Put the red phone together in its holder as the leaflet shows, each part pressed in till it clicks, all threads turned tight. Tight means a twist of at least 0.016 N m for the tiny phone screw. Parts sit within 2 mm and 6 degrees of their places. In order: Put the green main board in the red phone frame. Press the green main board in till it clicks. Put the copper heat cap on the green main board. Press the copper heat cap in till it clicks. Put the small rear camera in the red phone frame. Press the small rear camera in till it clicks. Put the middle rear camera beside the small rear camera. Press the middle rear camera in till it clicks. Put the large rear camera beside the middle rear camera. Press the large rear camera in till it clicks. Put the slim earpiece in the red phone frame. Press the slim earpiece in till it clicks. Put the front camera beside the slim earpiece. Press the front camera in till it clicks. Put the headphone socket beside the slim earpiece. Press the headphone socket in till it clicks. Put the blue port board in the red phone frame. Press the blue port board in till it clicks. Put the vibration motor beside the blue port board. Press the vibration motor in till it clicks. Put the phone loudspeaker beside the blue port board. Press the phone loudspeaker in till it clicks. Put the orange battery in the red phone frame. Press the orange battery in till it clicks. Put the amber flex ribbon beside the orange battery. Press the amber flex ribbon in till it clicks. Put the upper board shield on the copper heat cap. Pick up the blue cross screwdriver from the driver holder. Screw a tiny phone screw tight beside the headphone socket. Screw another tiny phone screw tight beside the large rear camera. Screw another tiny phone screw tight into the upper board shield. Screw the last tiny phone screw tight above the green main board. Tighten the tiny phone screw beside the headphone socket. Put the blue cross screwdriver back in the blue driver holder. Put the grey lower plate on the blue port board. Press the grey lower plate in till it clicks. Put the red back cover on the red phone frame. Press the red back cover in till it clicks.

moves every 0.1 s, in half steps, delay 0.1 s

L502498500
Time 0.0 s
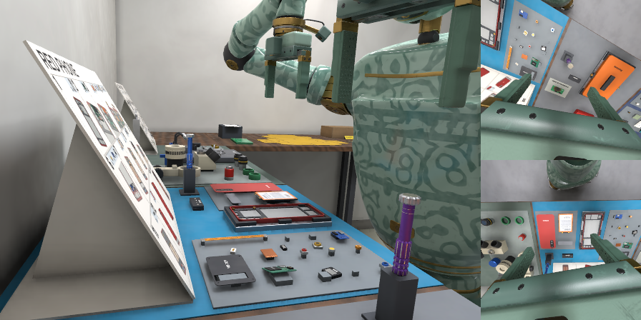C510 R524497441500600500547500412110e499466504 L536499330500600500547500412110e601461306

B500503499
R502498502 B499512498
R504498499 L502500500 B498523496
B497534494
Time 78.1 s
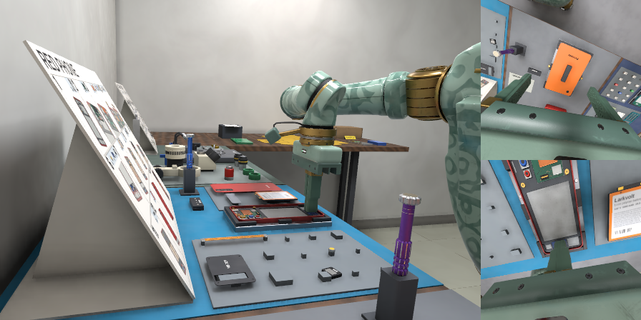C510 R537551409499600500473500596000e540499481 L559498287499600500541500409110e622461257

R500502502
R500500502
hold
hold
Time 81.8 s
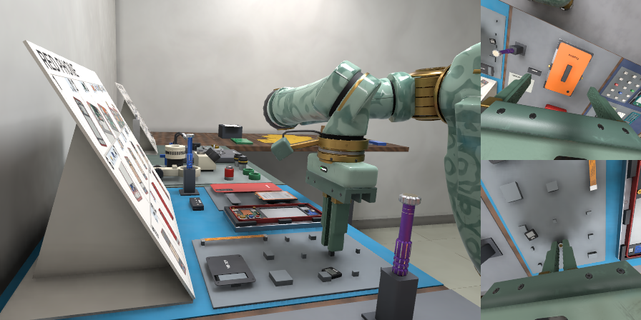C510 R536550368500600500473500596009e525503438 L558499287500600500541500409110e622462257

R504474552
R503478576
R506484594
R507496600
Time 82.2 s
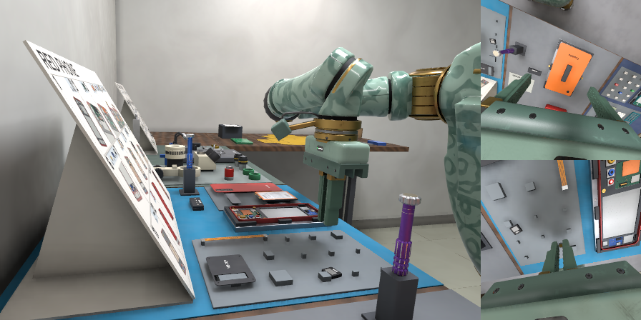C510 R537545381500600500473500596009e526499448 L558499287500600500541500409110e622462257

R505508600
R505516586
R504518566
R503512536
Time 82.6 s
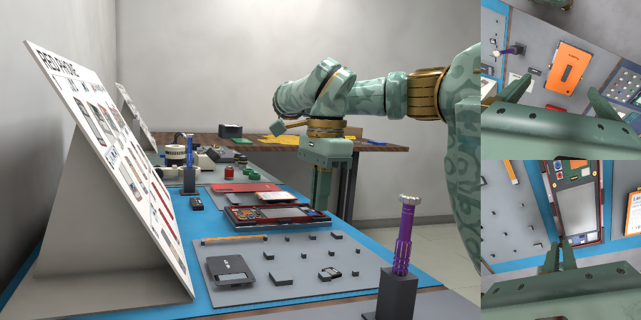C510 R538547400500600500473500596009e533498470 L559499287500600500541500409110e622462257

R502504512
hold
hold
R500502500
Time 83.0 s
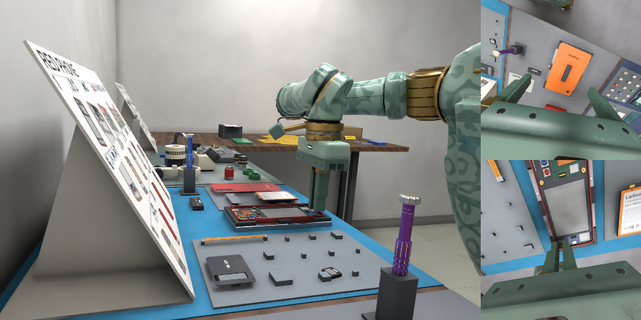C510 R539548403500600500473500596009e536499474 L559499287500600500541500409110e622462257

R500508500
R502508500
R502506500
hold
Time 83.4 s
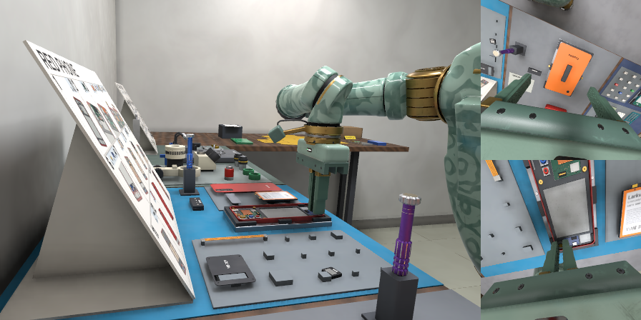C510 R539550403500600500473500596009e536499474 L558499287500600500541500409110e622462257

R500502500500500500504
hold
hold
hold
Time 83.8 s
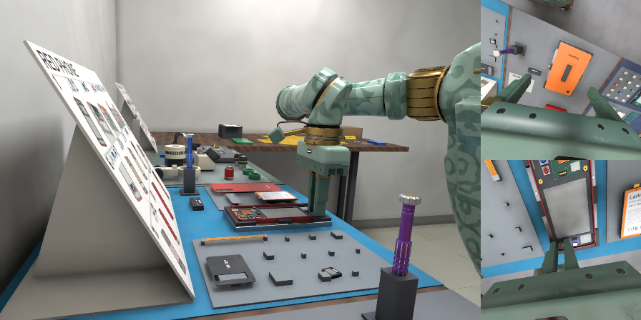C510 R538550403500600500473500596013e536500474 L559499287500600500541500409110e622462257

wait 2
R502494500
R502492502
R501494504
R499498506500500500487
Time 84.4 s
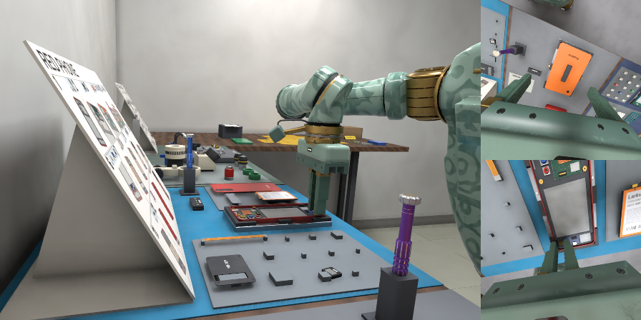C510 R539549403500600500473500596013e536499474 L559499287500600500541500409110e622462257

hold
hold
hold
R502502502
R502516502
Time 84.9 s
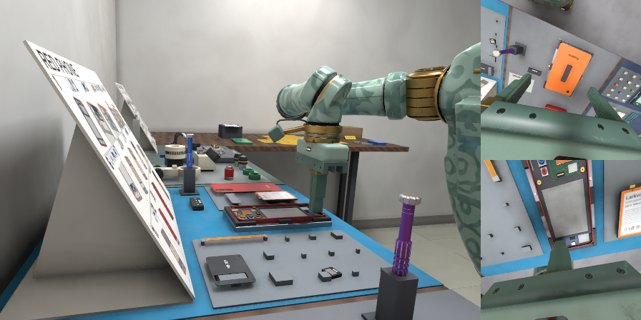C510 R538549404500600500473500596000e536499475 L559499287500600500541500409110e622462257

R502530502
R504528501
hold
R502518502
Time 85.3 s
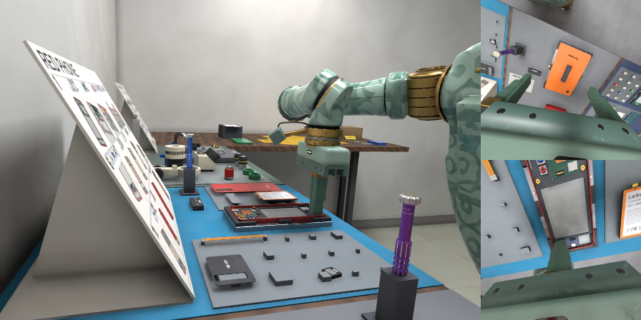C510 R538551404498600500473500596000e537500476 L559498287499600500541500409110e622461257

R500506500
R500504500
hold
hold
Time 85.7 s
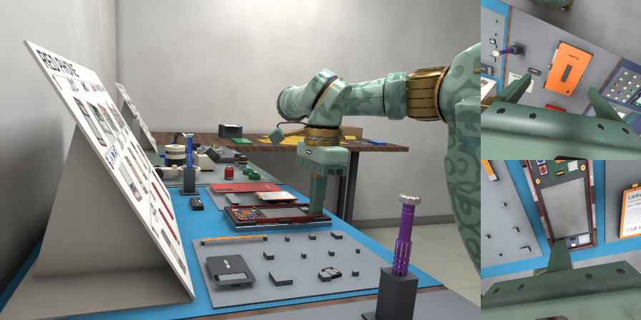C510 R538551404500600500473500596000e536500475 L559499287500600500541500409110e622462257

hold
R500494500
R502488500
R502508500
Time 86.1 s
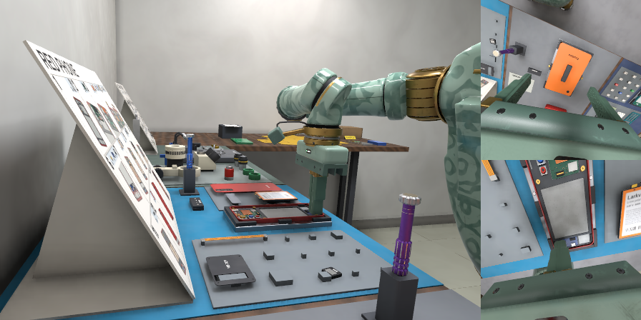C510 R538550404500600500473500596000e536500475 L558499287500600500541500409110e622462257

R504532501
R502530502
hold
R502518502
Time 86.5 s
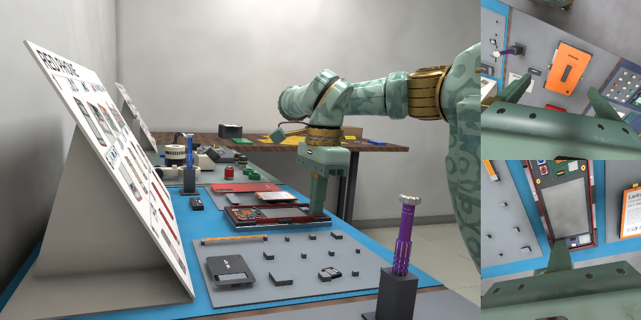C510 R538551404498600500473500596000e537500475 L559498287499600500541500409110e622461257

R500506502
R500504502
hold
hold
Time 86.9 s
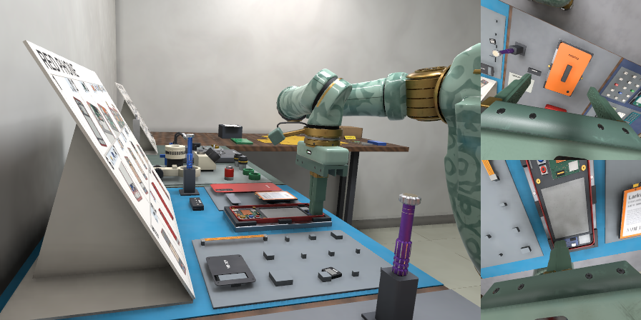C510 R538551404500600500473500596000e536500475 L559499287500600500541500409110e622462257

hold
hold
R500504502
R501502504
R499502504
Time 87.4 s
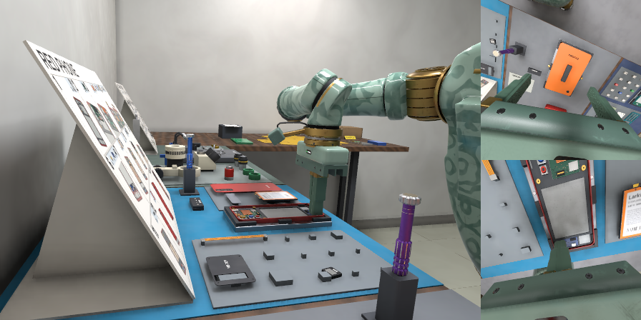C510 R538551404500600500473500596000e536500475 L559498287500600500541500409110e622462257

hold
R498502498
R497502496
R499502494
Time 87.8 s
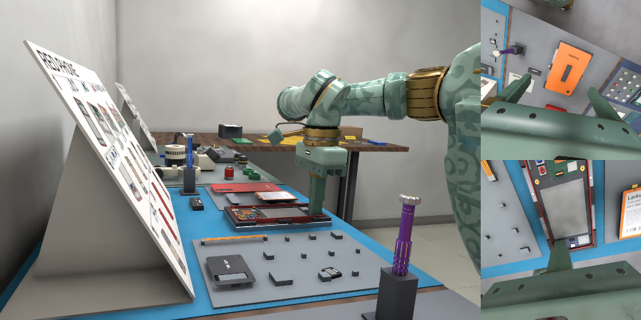C510 R538551404500600500473500596000e537500475 L559498287500600500541500409110e622461257

R503502495
R506502497
R506502501
R507502503
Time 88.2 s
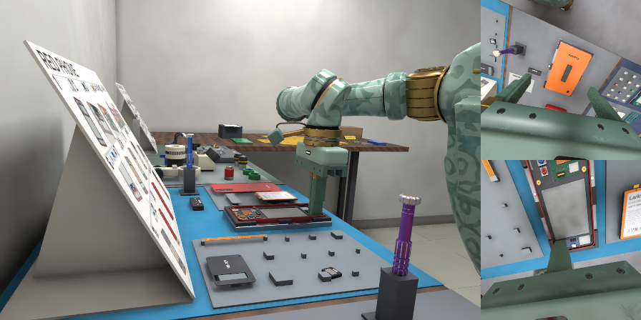C510 R538551403500600501473499596000e536500475 L558498287500600500541500409110e622462257

R505502503
R503502506
R501502506
R499502504
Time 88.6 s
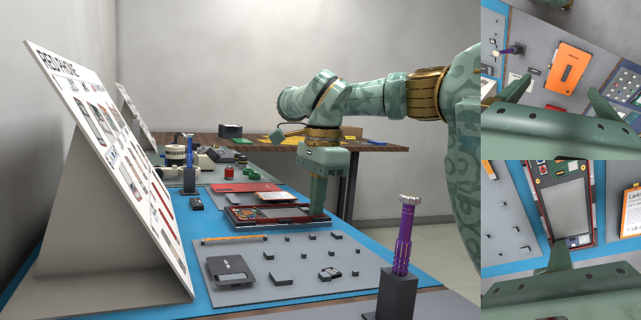C510 R539551404500600500473500596000e537500475 L559499286500600500541500409110e622462257

R498502500
R498502498
hold
R502500500
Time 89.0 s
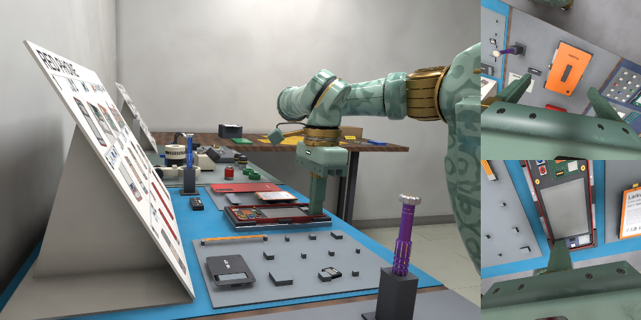C510 R538551404500600500473500596000e537500475 L559498287500600500541500409110e622462257

R502490500
R502486500
R502508500
R504534501
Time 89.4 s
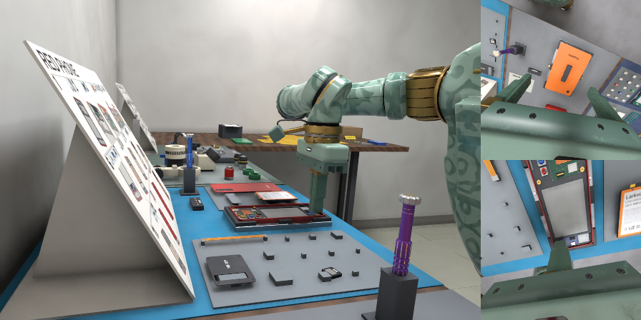C510 R538550404500600500473500596000e536499475 L559498287500600500541500409110e622462257

R502530502
hold
R502514502
R500504500
